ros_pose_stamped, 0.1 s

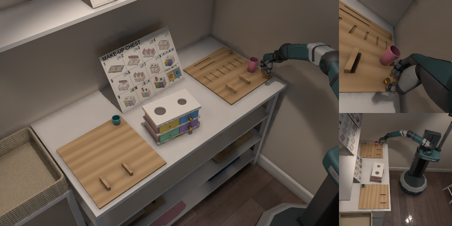R -121 -739 838, 0 0 -100, -26 -97 0, 32, tips 15 23 124, 23 70 125, 7 70 125. Base. Camera 955 302 1980, -30 -62 -73, -90 43 0
pose: {position: {x: -0.1213, y: -0.7388, z: 0.8380}, orientation: {x: -0.991, y: 0.132, z: -0.002, w: 0.001}}
gripper: {position: 0.0318}
thumb: {thumb_x: 0.0151, thumb_y: 0.0234, thumb_z: 0.1244}
index: {index_x: 0.0234, index_y: 0.0702, index_z: 0.1251}
middle: {middle_x: 0.0066, middle_y: 0.0703, middle_z: 0.1251}
base: {forward: 0.0000, left: 0.0000, turn_left: 0.000}

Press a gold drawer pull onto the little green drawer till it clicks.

pose: {position: {x: -0.1209, y: -0.7381, z: 0.8178}, orientation: {x: -0.991, y: 0.132, z: -0.002, w: 0.000}}
gripper: {position: 0.0315}
thumb: {thumb_x: 0.0152, thumb_y: 0.0232, thumb_z: 0.1244}
index: {index_x: 0.0233, index_y: 0.0703, index_z: 0.1251}
middle: {middle_x: 0.0066, middle_y: 0.0698, middle_z: 0.1251}
base: {forward: -0.0001, left: 0.0000, turn_left: 0.001}
